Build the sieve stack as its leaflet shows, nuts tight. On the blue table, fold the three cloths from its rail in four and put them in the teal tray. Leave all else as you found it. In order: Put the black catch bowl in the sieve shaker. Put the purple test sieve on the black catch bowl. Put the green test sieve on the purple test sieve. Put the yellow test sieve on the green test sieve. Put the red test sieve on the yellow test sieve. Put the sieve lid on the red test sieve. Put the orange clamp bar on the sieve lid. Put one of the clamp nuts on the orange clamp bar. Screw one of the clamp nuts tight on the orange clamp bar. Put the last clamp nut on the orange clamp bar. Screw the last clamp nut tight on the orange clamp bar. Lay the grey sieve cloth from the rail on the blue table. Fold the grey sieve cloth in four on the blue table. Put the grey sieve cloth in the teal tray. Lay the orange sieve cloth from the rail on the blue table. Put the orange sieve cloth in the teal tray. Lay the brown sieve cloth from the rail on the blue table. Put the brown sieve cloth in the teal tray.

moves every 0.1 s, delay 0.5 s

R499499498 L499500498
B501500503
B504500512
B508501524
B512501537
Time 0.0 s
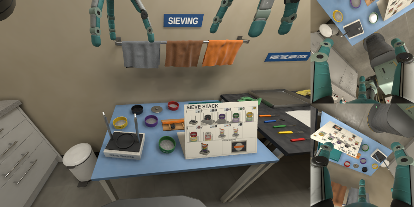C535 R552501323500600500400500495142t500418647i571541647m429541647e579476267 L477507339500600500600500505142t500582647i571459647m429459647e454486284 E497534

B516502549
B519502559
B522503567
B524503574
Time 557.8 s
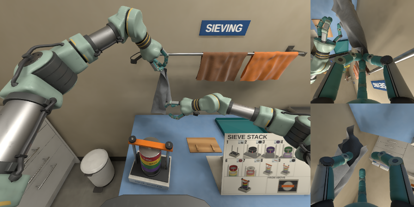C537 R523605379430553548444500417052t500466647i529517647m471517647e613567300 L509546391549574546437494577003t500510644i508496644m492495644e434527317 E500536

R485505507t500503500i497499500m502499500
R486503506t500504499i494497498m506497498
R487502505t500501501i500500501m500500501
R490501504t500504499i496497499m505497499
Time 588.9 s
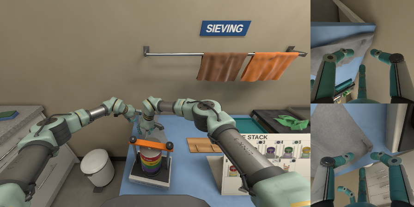C537 R488646365484599499423486438047t500469646i528516646m473516646e550565322 L466640401532581550438478575047t500531647i527484647m473484646e410577312 E500536

R524498501502482497500 L507499476492507508500
R522499501501482497500 L508500476492507508500
R521500501502482497500 L508502476492507508500
R521501501502482497500 L509503477492507508500
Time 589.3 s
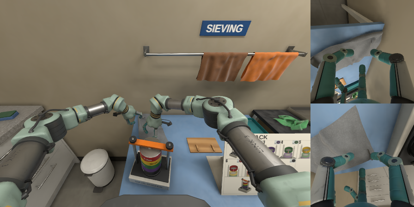C537 R498644366485599499438490422047t500469646i528516646m473516646e558562322 L467639393528588539447480582047t500531647i527484647m473484646e410572313 E500536

R521502501502482497500 L510505477492507508500
R520502501501481497500 L511506477493507508500
R520503501501481497500 L511507476493507508500
R520504501501482497500 L512509476492507508500
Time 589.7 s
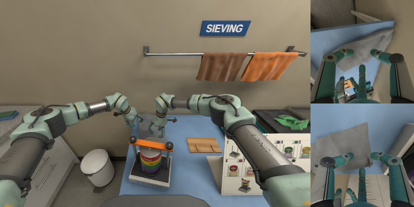C537 R506643367489599499457494410047t500469646i528516646m473516646e562561322 L469639384523593529456483588047t500531647i527484647m473484646e411568315 E500536

R520505501502482497500 L513510476492507508500
R519506501502482497500 L514512476492507508500
R519507500502482497500 L514512477493506508500
R517507500501484497500 L513512479493506507500
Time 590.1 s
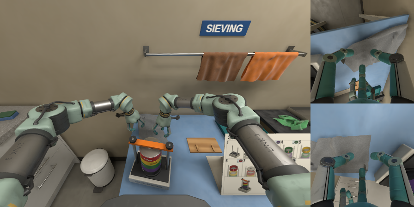C537 R513645368492600498478497403047t500469646i528516646m473516646e565561322 L472641377516597518465488593047t500531647i527484647m473484646e415566316 E500536

R514506499501486497500 L511510482494505506500
R510505499501489498500 L509508485496504504500
R507504499501492498500 L506506489497503503500
R504502499501495499500 L503503493
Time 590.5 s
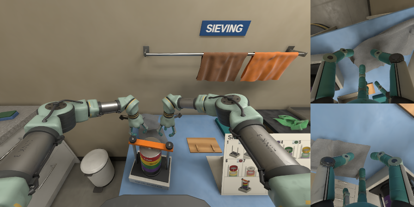C537 R520647369496600499499499400047t500469646i528516646m473516646e567561321 L476645368507599508474494596047t500531647i527484647m473484646e422565319 E500536

hold
hold
hold
hold
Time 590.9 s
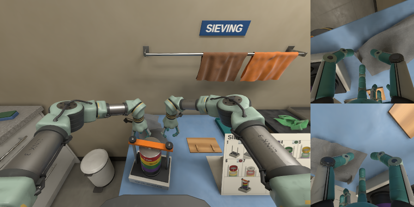C537 R524650369499600500516500401047t500469646i528516646m473516646e568562321 L479649362501600501480499598047t500531647i527484647m473484646e427566320 E500536

hold
L500500499
L499500499
hold
L499499499
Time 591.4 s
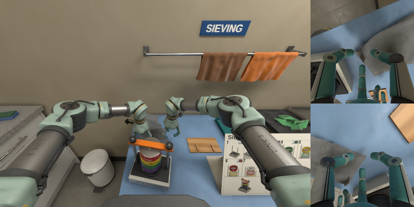C537 R525650370500600500519500402047t500469646i528516646m473516646e568562321 L480650361500600500481500598047t500531647i527484647m473484646e428567320 E500536

R499499498
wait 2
R499500498 L501499498t500499500i499501500m501500500
R498502497 L502500498500500498500t500497500i498502500m502501500
R495504495 L504501496501500496500t500496499i496503499m504502499
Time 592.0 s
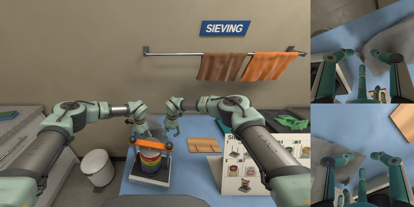C537 R525650370500600500519500402047t500469646i528516646m473516646e568562321 L480650362500600500481500598047t500531647i527484647m473484646e428567320 E500536

R493507493500499500500 L505502496501500494500t500498500i498501500m501501500
R491509491 L507503495502500492500t500498500i498501500m502501500
R489512490 L508504494502500491500t500494499i493504498m507504498
R488513490500499500500 L509505493502500490500t500496500i496502500m503502500
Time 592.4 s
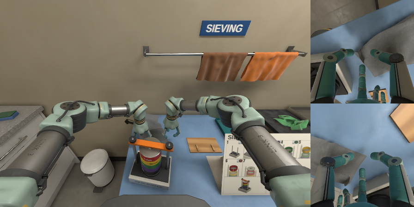C537 R524651369500600500519500402047t500469646i528516646m473516646e568562321 L480651361500600500481500598045t500530647i526485647m474485646e428567320 E500536

R487513490500498500500 L508505493502500489500t500496501i497502501m503502501
R489511490 L507504494502500490500t500497501i498501501m502501501
R491510491 L507503494502500491500t500496500i497502500
R493507493500499500500 L506501496501500493500m502501499
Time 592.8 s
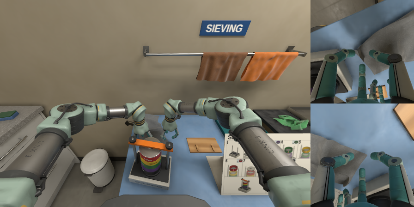C537 R522654367500600500520500402047t500469646i528516646m473516646e566564321 L482652360509600502481500598037t500526646i523487646m477487646e424570319 E500536

R495505495 L505501496501500495500t500493498i492505497m508505497
R497502497 Lt500499500i499501500m501501500
Lt500494498i493504497m507504498
R500499498 Lt500503501i503498502m498499502
